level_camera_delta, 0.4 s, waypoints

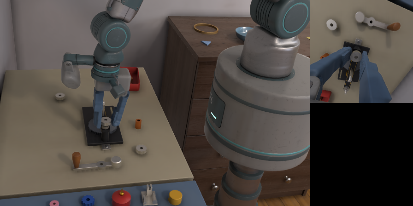R -85 583 834, -6 100 -2, -97 -7 -23, 27. Base. Camera 652, 5 52 85, 100 -10 0

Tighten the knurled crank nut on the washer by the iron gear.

R503499511500600500511 B500500500
